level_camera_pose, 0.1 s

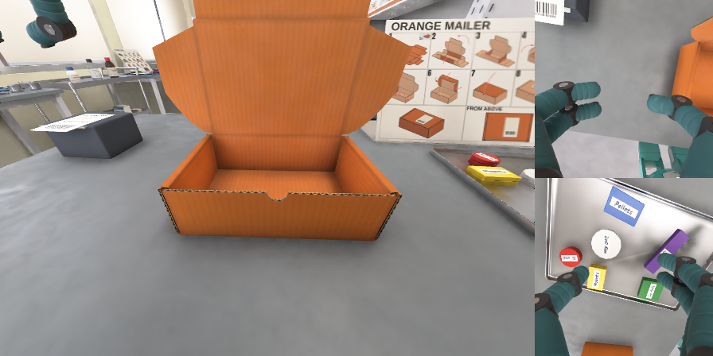R 481 57 216, 3 100 0, 19 0 -98, 75, tips 0 -48 146, 12 44 147, -12 45 147. L -247 -8 220, -3 97 26, 100 3 1, 45, tips 0 32 130, 12 -30 130, -12 -30 130. Base. Head 0 34. Camera 190, 0 56 83, 100 0 0
R620514304503600500519500402075t500500500i500500500m500500500 L438498305497597526600503501045t500500500i500500500m500500500 B500500500 E500500

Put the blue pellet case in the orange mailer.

R630518304502600500493500400079i500504500m500503500 Lt500501499 E501500
